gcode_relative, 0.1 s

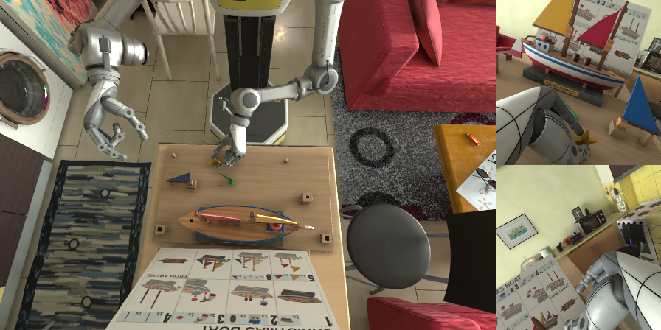R 706 -253 1242, 58 69 -44, 76 -64 0, 29, tips 14 20 134, 16 82 135, 7 47 80, -11 43 71. L 619 -102 919, 38 -69 -62, -88 -48 0, 8, tips 16 -33 134, 17 -66 136, 7 -47 80, -11 -43 71. Base. Camera 931 9 1767, -33 0 -94, -2 100 0

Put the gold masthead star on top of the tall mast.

T1 G91 G1 X0.0 Y0.0 Z0.0 A0.0 B0.0 C0.0 S28.4
T2 G91 G1 X-0.7 Y-0.8 Z-0.6 A0.0 B0.0 C0.0 S2.2
T2 M100 (thumb) 0.2 -1.0 0.0
T2 M100 (index) 0.0 2.0 0.1
